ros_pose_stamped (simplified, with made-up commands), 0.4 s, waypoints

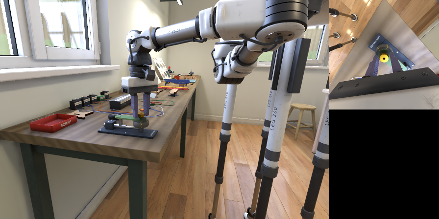R 606 78 76, -1 0 -100, 89 45 0, 32. Base. Camera 673 672 252, -23 -94 -26, -97 24 2
pose: {position: {x: 0.6056, y: 0.0778, z: 0.0763}, orientation: {x: -0.525, y: -0.851, z: 0.000, w: 0.004}}
gripper: {position: 0.0316}
base: {forward: 0.0000, left: 0.0000, turn_left: 0.000}

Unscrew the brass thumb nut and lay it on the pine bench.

pose: {position: {x: 0.6059, y: 0.0770, z: 0.0763}, orientation: {x: -0.806, y: -0.591, z: 0.003, w: 0.005}}
base: {forward: 0.0001, left: 0.0000, turn_left: 0.000}
